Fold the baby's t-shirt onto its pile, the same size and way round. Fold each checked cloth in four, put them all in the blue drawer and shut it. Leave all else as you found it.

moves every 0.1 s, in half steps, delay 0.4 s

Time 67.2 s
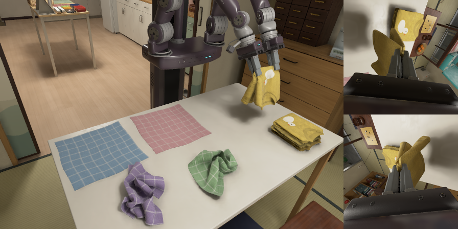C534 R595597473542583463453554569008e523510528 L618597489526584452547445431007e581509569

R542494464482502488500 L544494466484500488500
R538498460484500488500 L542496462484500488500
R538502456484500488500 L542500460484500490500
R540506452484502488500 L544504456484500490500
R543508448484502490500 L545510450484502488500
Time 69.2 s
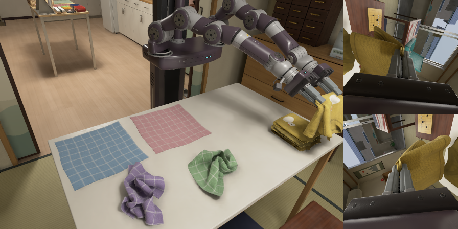C534 R641604432562538431479592533008e549565510 L664604446546538420520408468007e602557549

hold
hold
R496496500 L496496500
R494496500
hold
R496496500
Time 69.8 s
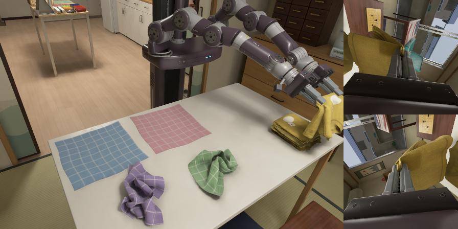C534 R641604431562537431480593532008e549566510 L665604446546538420520407468007e603559548

hold
hold
hold
hold
hold
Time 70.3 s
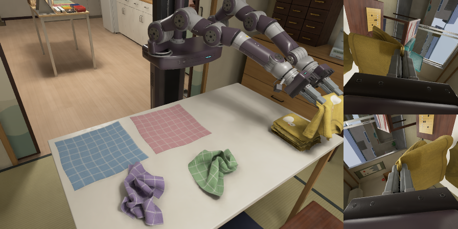C534 R641604431562537431480593532008e549566510 L664604446546537420520407468007e603559548

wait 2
R498502500 L498500500
R502506496498500498500 L502506496498500498500
R506512492498498498500 L506512492
R508516490498496498500 L510516492496500498500
R508518490496498496500 L510518492
R508520492496498496500 L508520492496500498500
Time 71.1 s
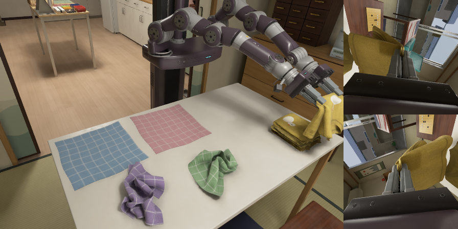C534 R641604431562537431480593532008e549567509 L665604446546537420520407468007e603559548

R506520494 L506520494
R502520496498498498500 L504520498498500498500
R496518502 L498516502
R490516508 L492516508e500512502
R486512516 L488512514
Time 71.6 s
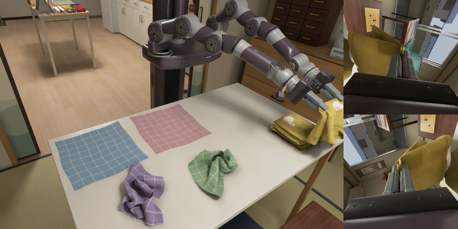C534 R644610428564535432481594529008e552576507 L668610443547535419519406471007e605568545

R484514522 L484514520
R482516524500502500500 L482516524
R480514526 L482516526e494486508
R480514526498502500500 L482516526
R480514524 L482514524
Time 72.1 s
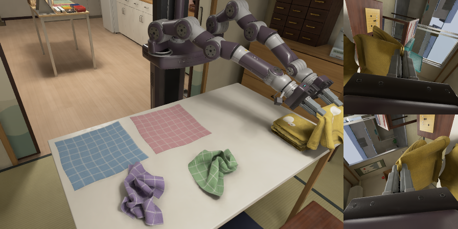C534 R644615429565534432481594529008e550581508 L667615444547534418518406471007e605570546

R482516524 L482516522
R482518524 L482518522
R482520524 L482520524
R482520524500502500500 L482522524
R482520524 L482520524
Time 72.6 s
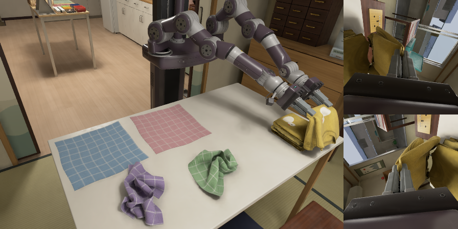C534 R639620435564534431481594529008e546582513 L663620450547534418518406471007e602568550

R482520524 L482520524
R482522524 L482520524
R482520524498502498500 L482520524
R482518522 L484518522
R484516520 L484518522
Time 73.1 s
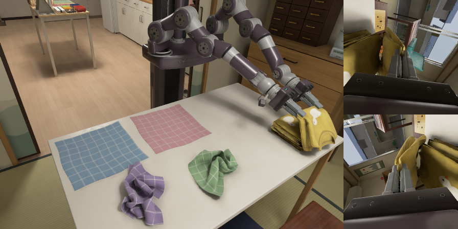C534 R635626442563534430481594529008e543581517 L659626457547534418518406471007e600568553

R484516522 L484516520
R484516522 L484516522
R484516522498502500500 L482518522
R482518522 L482518522498500498500
R482518522 L484518522
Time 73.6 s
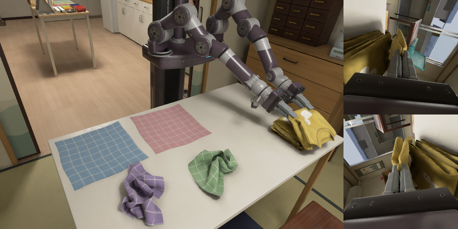C534 R631632448563533430482594529008e541582520 L654632463547534418518406471007e598568556

R484516520498500498500 L484516520498500498500
R484516520 L484516520
R484514518498502500500e496506504 L486514518498500498500e500502498
R486512516496502500500 L488510516496500498500e504498494
R490510512 L490510514
